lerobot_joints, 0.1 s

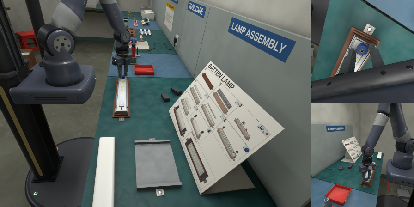R joints -36 39 117 0 24 -98, 316 188 52, 0 0 -100, 71 70 0, 32. Torso joints 536. Base. Camera 348 -779 527, 15 81 -57, 99 -12 9
{"j1.pos": -36.3, "j2.pos": 38.8, "j3.pos": 116.7, "j4.pos": -0.3, "j5.pos": 24.4, "j6.pos": -98.0, "grip.pos": 29, "t1.pos": 536.4, "forward.pos": 0.0, "left.pos": 0.0, "turn_left.pos": 0.0}

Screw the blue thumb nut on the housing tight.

{"j1.pos": -36.3, "j2.pos": 38.6, "j3.pos": 116.8, "j4.pos": -0.3, "j5.pos": 24.6, "j6.pos": -104.3, "grip.pos": 0, "t1.pos": 536.4, "forward.pos": 0.1, "left.pos": 0.1, "turn_left.pos": 0.0}
